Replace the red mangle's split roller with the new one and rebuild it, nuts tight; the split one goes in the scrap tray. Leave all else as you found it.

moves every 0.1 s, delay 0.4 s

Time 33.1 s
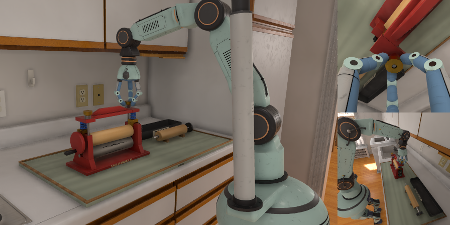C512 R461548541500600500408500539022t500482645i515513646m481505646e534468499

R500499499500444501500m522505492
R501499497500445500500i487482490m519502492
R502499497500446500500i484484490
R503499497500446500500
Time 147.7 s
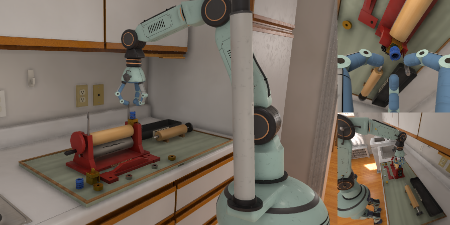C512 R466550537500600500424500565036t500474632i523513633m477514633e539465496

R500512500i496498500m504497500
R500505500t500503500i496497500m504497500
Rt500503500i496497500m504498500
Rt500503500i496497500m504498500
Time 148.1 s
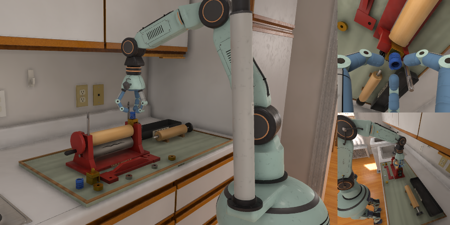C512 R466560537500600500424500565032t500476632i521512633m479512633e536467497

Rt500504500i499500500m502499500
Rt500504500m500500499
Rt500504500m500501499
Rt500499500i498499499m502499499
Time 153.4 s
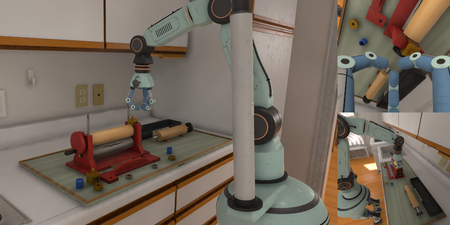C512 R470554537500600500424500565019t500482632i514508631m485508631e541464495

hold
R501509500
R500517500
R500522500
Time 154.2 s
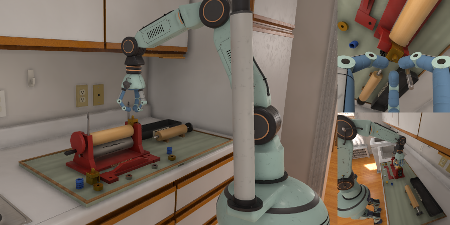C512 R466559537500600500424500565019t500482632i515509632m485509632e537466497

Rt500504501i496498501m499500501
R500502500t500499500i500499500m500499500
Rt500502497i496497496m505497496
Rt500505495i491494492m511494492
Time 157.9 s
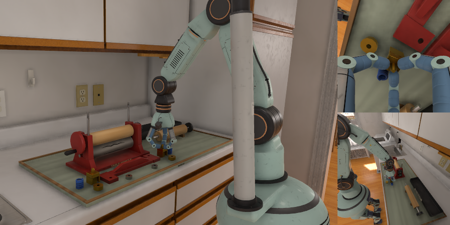C512 R496590528500600500424500565017t500484631i514508631m485508631e544463496

Ri501501501
hold
hold
Rt500497502i502501502m497502502
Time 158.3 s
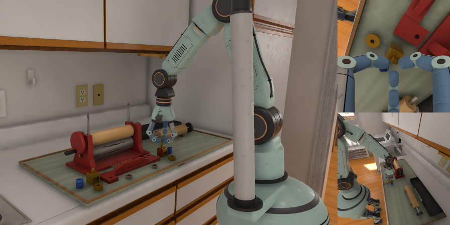C512 R496584528500600500424500565018t500483632i515508632m485509632e548462493

Rt500483511i514508511m486508511
Rt500461517i534520517m466520517
Rt500450512i548528512m452528512
Rt500455503i542524503m458525503
Rt500471497
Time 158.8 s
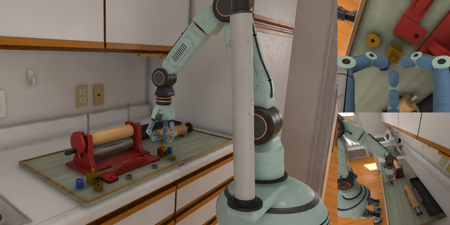C512 R496584528500600500424500565028t500478636i519511636m481511636e548462493

hold
hold
hold
R499493500t500513501i491495500m510494500
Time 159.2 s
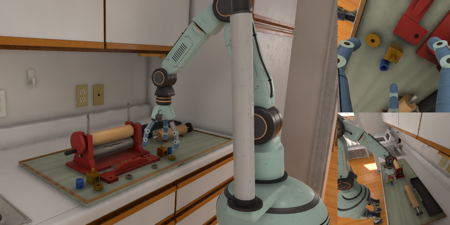C512 R496584528500600500424500565133t500427648i565538649m435538649e548462493

R498484498t500515501
R494474493t500512500i492495499m509494499
R488467488t500506499i492496499m508495499
R479467480t500504499i492495499m508495499
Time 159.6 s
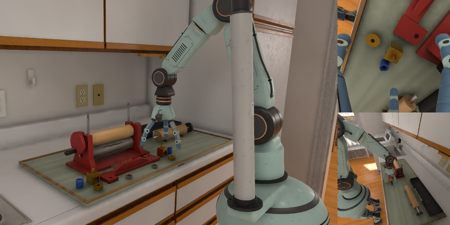C512 R496584528500600500424500565142t500418646i570540647m430541647e548462493

R471473473t500504500i497498500m504498500
R463479474t500505500i496498500m503498500
R457483479t500498501i495497501m505497501
R453488488t500504501i487493500m513492500
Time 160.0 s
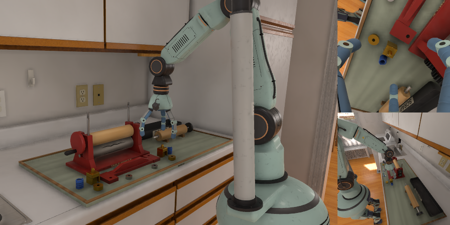C512 R490570523500600500424500565114t500435647i556533647m445532646e553459488

R450492497t500502500i499499500m501500500
R449495502t500508500i493496500m506497500
R450496504t500501499i505503500m494504500
R453496505
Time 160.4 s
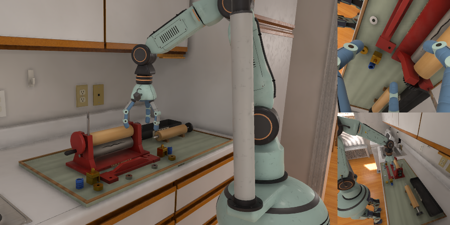C512 R472562514500600500424500565103t500436648i550529647m451528647e546461489

R458496504
R470497503
R481499502
R490499501
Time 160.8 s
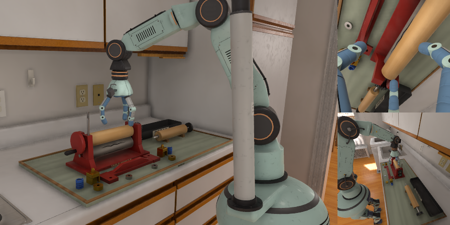C512 R451560516500600500424500565100t500441647i550529647m450529647e529469492

hold
hold
hold
R500506501
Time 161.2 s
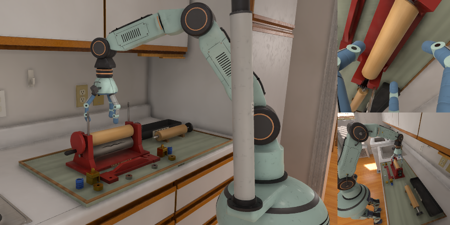C512 R441559517500600500424500565103t500440647i552530647m448530647e522473494

R500514501
R501521500
R501525500
R500524500
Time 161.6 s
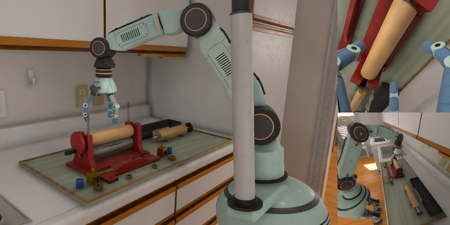C512 R441560517500600500424500565104t500440647i552530647m448530647e521474494

R500520500
R500514500
R500510500
R500505500
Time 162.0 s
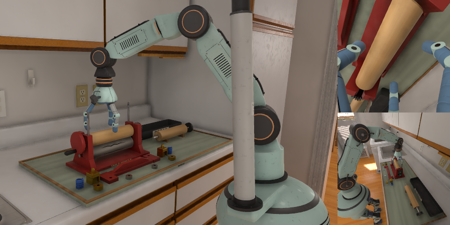C512 R441570517500600500424500565104t500440647i552530647m448530647e519476495

hold
hold
R500500500t500507500i497498500m504497500
hold
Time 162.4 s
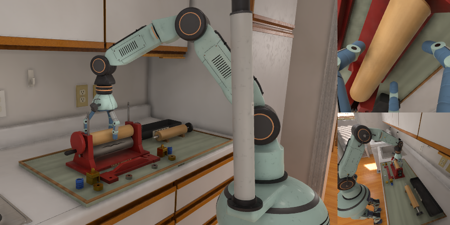C512 R441574517500600500424500565104t500440647i552530647m448530647e517477495

hold
Rt500498500i497498500m504498500
Rt500496500i497498500m504498500
Ri497498500m504498500
Ri496498500m504498500
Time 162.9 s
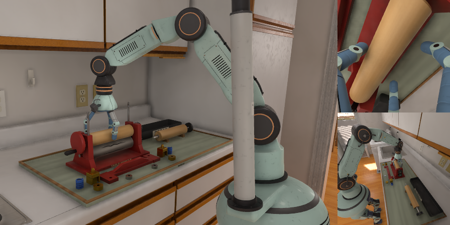C512 R441574517500600500424500565096t500446647i549528647m451528647e517477495

Rm504498500
Ri496498500m504498500
Ri496498500m504497500
Ri496498500m504497500
Ri496498500m504497500
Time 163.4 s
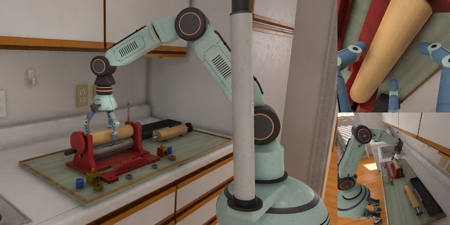C512 R441574517500600500424500565091t500442647i545526647m456525647e517477495

Ri496498500m505498500
Ri496497500m505498500
Ri495497500m505498500
Ri495497500m504497500
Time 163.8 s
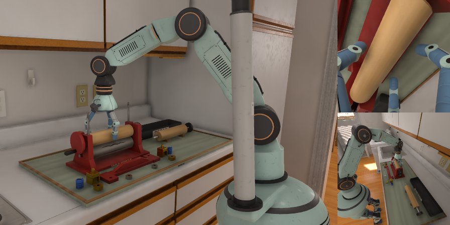C512 R441574517500600500424500565084t500442647i541524647m461522647e517477495

Ri495497500m505497500
Ri495497500m505497500
Ri495497500m505497500
Ri495497500m505497500
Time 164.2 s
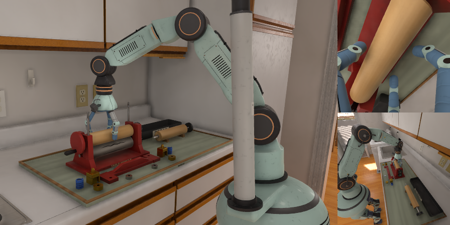C512 R441574517500600500424500565077t500442647i536521647m466520647e517477495

Ri495497500m505497500
Ri494497500m505497500
Ri494497500m505497500
Ri494497500m505497500
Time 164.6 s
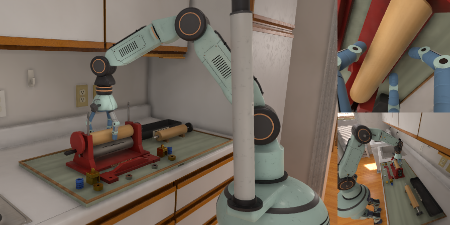C512 R441574517500600500424500565068t500442647i531518647m472516647e517477495

Ri494497500m505497500
Ri494497500m505497500
Ri494497500m505497500
Ri494496499m505497500
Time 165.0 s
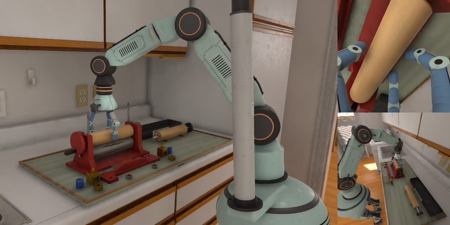C512 R441574517500600500424500565059t500442647i524514647m477513647e517477495

Ri494496499m505497500
Ri495497500m505497500
Ri496497500m505497500
Ri496497500m505497500
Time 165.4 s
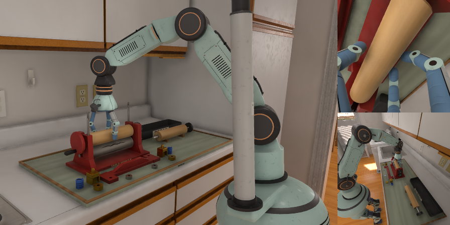C512 R441574517500600500424500565049t500442647i517511647m483510647e517477495

Ri495497500
Ri495497499m500499499
Ri494496499
Ri494496499
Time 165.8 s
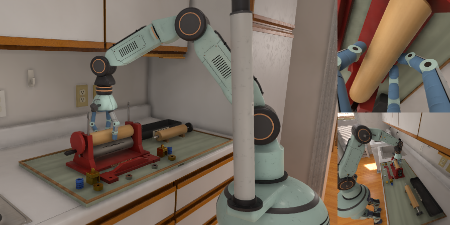C512 R441574517500600500424500565042t500442647i512507647m488507647e517477495

Rt500507500i494495496m508495496
Rt500521498i480487484m522487486
R501500500t500535493i468480468m534480470
Rt500544487i463477455m538477458
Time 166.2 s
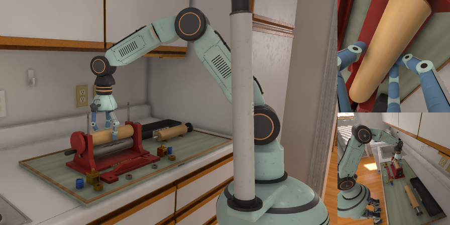C512 R441574517500600500424500565038t500442647i508506647m489506647e517477495

Ri463477456
Rt500544487i462476456m538477458
hold
hold
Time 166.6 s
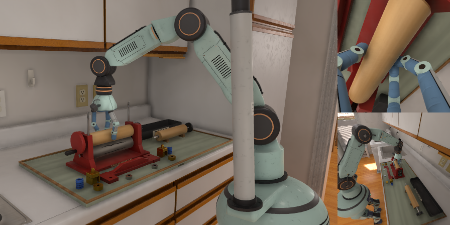C512 R441575517500600500424500565028t500447646i504504645m494504645e517477495

hold
hold
R501498500
R501497500
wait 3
R500495500
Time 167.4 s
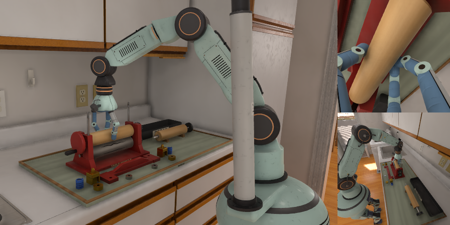C512 R441574517499600500424500565028t500448646i504505645m495505645e518477495

R499491500
R499486500
R500483500
R501480500
R500482500
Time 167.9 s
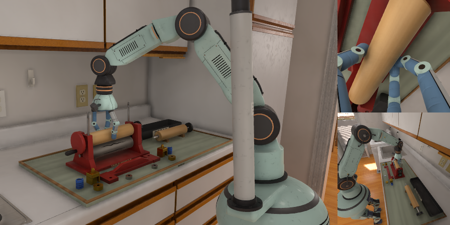C512 R441573517499600500424500565028t500448646i504504645m495505645e518476495

R500488500
hold
hold
hold
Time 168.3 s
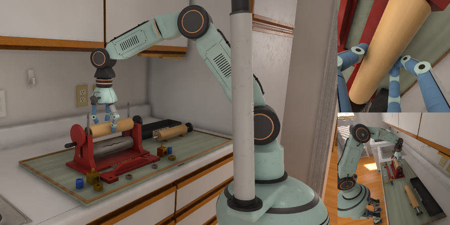C512 R441566517499600500424499565028t500448646i504504646m495505645e520475494

hold
hold
R501500500
hold
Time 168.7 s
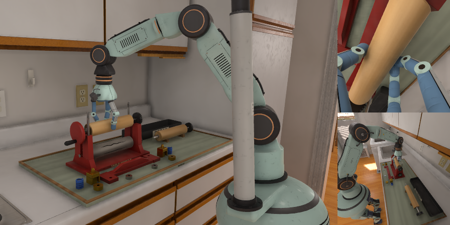C512 R441565517499600500424499565028t500448646i504504646m495505645e520475494

hold
hold
R500491500
R500483500
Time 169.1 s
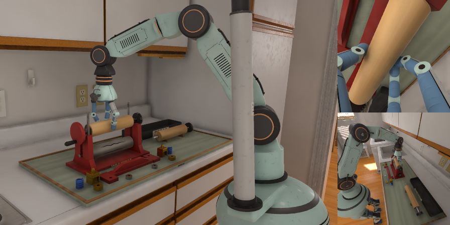C512 R441566517499600500424500565028t500448646i504504646m495505645e520475494

R500471500
R500462500
R501453500
R502449500
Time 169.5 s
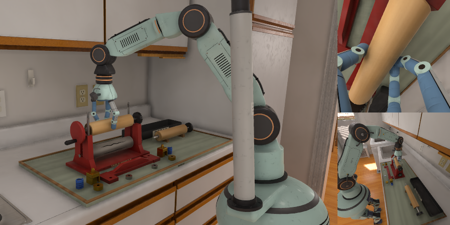C512 R441563517499600500424500565028t500448646i504504646m495505645e521474494

R507449504
R515455510
R528472519
R538491526
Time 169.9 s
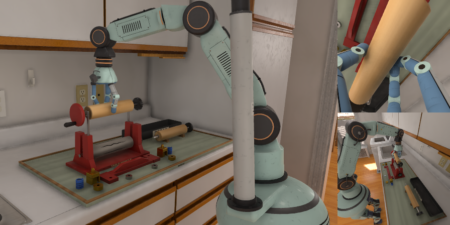C512 R441544517499600500424499565028t500448646i504504646m495505645e524472493

R543503529
R543506529
R544507529
R543507529
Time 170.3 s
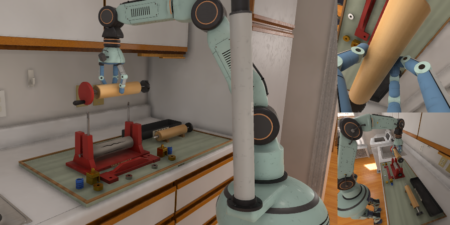C512 R452532525499600500424499565028t500448646i505504646m495505645e534467493

R543508529
R543510528
R541514527
R540518526
